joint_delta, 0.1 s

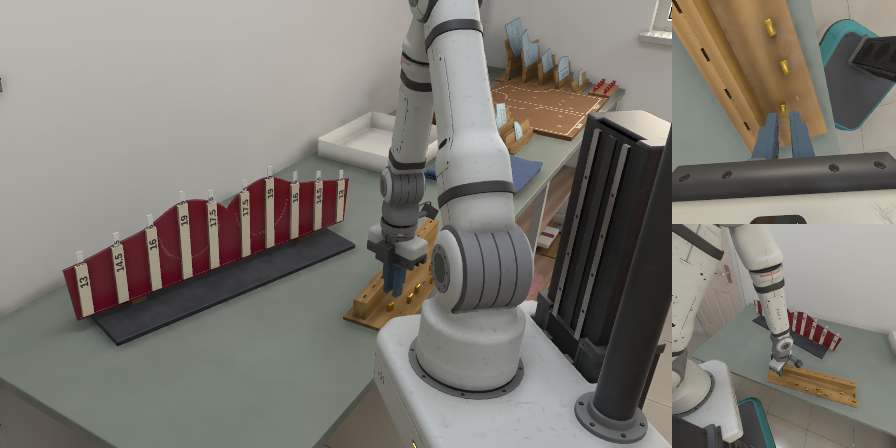R joints 93 32 138 -1 10 -123, 42 -348 63, 0 -1 -100, -52 86 0, 13. Torso joints 532. Base. Camera 461 682 768, -25 -85 -46, -97 26 4

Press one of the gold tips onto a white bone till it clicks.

R500526498506474493500 B500500500
